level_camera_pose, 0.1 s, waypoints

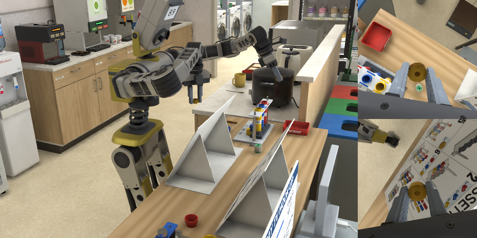R 49 522 1511, 0 100 0, 92 0 38, 29. L 417 470 1622, 47 88 -7, -14 0 -99, 29. Base. Camera 804, -1 37 93, 100 4 0
R512630628500600500592500538029 L604617655547588493486500401029 B500500500

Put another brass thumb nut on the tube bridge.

R512630628500600500593500537000 L604617655547588494486500401019 B509501587
